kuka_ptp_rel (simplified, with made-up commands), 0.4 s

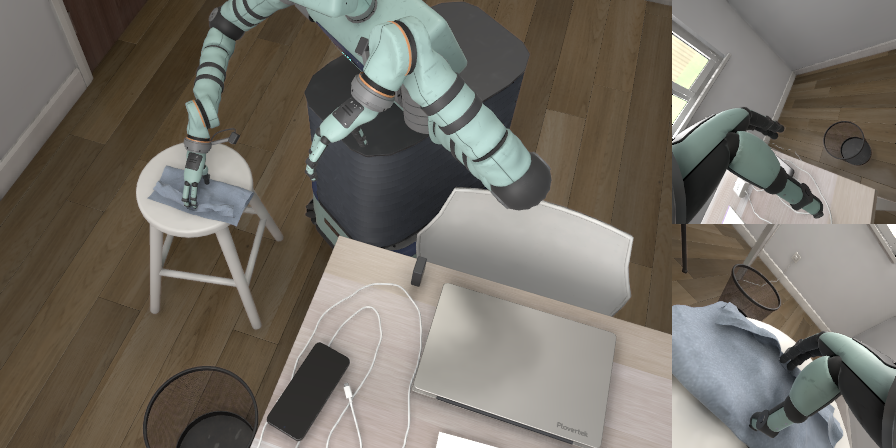R joints 40 48 -35 111 44 -58 36, 544 -148 463, 6 4 -100, 82 57 7, 66, tips 13 -3 103, 18 75 106, 3 76 105. L joints 119 105 -29 117 155 -135 98, 464 316 1009, 0 0 -100, -100 0 0, 81, tips 13 10 103, 18 -89 104, 3 -90 105. Torso joints 15. Camera 868 867 1846, -33 -45 -83, -81 59 0

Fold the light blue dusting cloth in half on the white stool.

R: PTP_REL {A1 0.07, A2 0.67, A3 0.15, A4 -0.60, A5 0.59, A6 1.33, A7 -0.95}
R: GRIP(80.6)
R: SET_thumb({thumb_x 0.7, thumb_y -6.9, thumb_z -3.1})
R: SET_index({index_x 0.0, index_y 7.9, index_z -0.1})
R: SET_middle({middle_x -0.1, middle_y 7.3, middle_z 0.2})
L: PTP_REL {A1 -0.03, A2 0.18, A3 0.05, A4 0.07, A5 0.04, A6 0.12, A7 -0.11}
